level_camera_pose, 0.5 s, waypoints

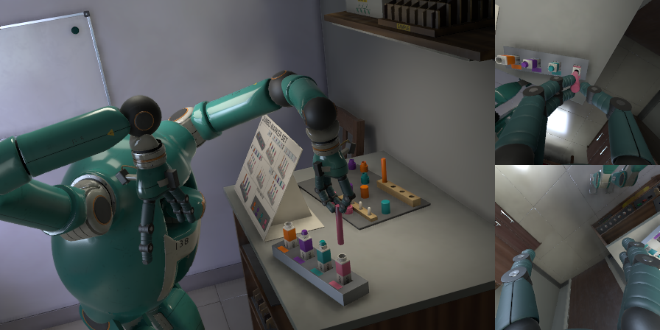R -223 486 919, 0 100 0, 38 0 93, 126, tips 0 -75 146, 12 74 147, -12 74 147. L 127 590 1149, 11 99 9, 60 1 -80, 5, tips 0 11 146, 12 -11 146, -12 -11 146. Base. Camera 832, -5 37 93, 99 14 0
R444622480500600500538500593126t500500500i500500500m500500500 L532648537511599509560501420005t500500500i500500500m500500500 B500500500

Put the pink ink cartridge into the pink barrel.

L532663537509599506559499419000t500494498i500504499m500505498
